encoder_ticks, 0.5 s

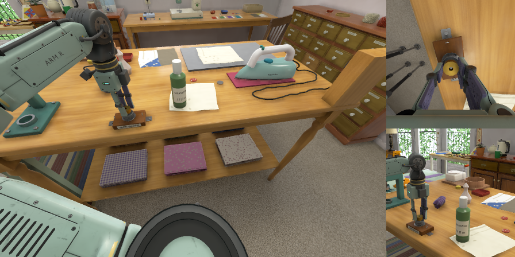R joints -77 113 78 97 -114 -98 71, 670 194 69, -1 1 -100, 100 -10 -1, 31. Torso joints 590. Base. Camera 234 -8 414, 67 -7 -74, -10 -100 0
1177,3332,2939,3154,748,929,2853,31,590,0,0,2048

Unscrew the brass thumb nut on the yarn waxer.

1176,3344,2948,3155,740,942,2117,0,590,0,0,2048
